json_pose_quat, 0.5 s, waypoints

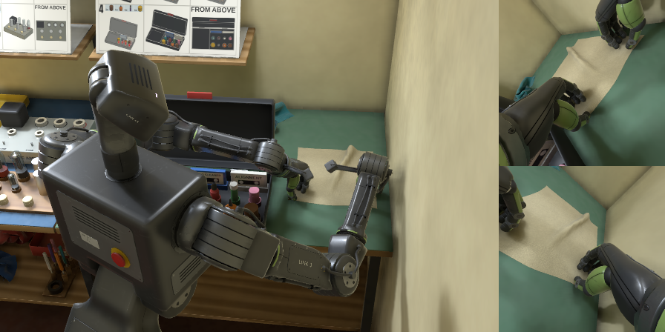R 611 -239 834, 1 0 -100, 93 38 1, 17, tips 16 34 122, 21 65 124, 4 68 124, -12 65 122, -27 67 110. L 528 -79 834, 1 0 -100, -100 3 -1, 25, tips 16 -32 123, 21 -69 125, 4 -73 124, -13 -70 122, -28 -72 109. Base. Camera -544 -718 1953, 62 46 -63, 57 -82 -4
{"right": {"position": [0.611, -0.239, 0.834], "rotation": [0.002, 0.557, 0.830, 0.004], "gripper": 0.017, "thumb": [0.016, 0.034, 0.122], "index": [0.021, 0.065, 0.124], "middle": [0.004, 0.068, 0.124], "ring": [-0.012, 0.065, 0.122], "little": [-0.027, 0.067, 0.110]}, "left": {"position": [0.528, -0.079, 0.834], "rotation": [0.002, -0.698, 0.716, -0.005], "gripper": 0.025, "thumb": [0.016, -0.032, 0.123], "index": [0.021, -0.069, 0.125], "middle": [0.004, -0.073, 0.124], "ring": [-0.013, -0.070, 0.122], "little": [-0.028, -0.072, 0.109]}, "base": [0.000, 0.000, 0.000]}

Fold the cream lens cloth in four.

{"right": {"position": [0.612, -0.238, 0.831], "rotation": [0.005, 0.558, 0.830, 0.006], "gripper": 0.015, "thumb": [0.016, 0.034, 0.124], "index": [0.021, 0.063, 0.124], "middle": [0.004, 0.064, 0.124], "ring": [-0.012, 0.061, 0.122], "little": [-0.028, 0.063, 0.110]}, "left": {"position": [0.531, -0.079, 0.832], "rotation": [0.004, -0.696, 0.718, -0.003], "gripper": 0.015, "thumb": [0.016, -0.037, 0.122], "index": [0.021, -0.065, 0.125], "middle": [0.004, -0.069, 0.124], "ring": [-0.013, -0.066, 0.122], "little": [-0.027, -0.068, 0.109]}}
